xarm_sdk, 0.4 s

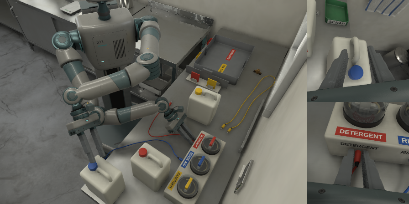R 683 262 866, 62 44 -64, 58 -81 0, 18. L 725 -215 1084, 75 9 -65, 50 -72 48, 44. Base. Camera 1197 -151 1899, -62 23 -75, 35 94 0
right.set_servo_cartesian([683.4, 261.8, 865.8, 179.7, -50.0, 35.8])
right.set_gripper_position(118)
left.set_servo_cartesian([724.6, -215.1, 1084.2, 143.8, -35.9, 58.1])
left.set_gripper_position(290)
base.move(0.0, 0.0, 0.0)

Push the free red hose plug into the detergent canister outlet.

right.set_servo_cartesian([660.0, 249.4, 890.1, 179.8, -50.1, 37.7])
right.set_gripper_position(188)
left.set_servo_cartesian([732.9, -140.2, 1093.8, 152.3, -33.7, 50.4])
left.set_gripper_position(316)
base.move(-0.4, -0.3, 0.0)
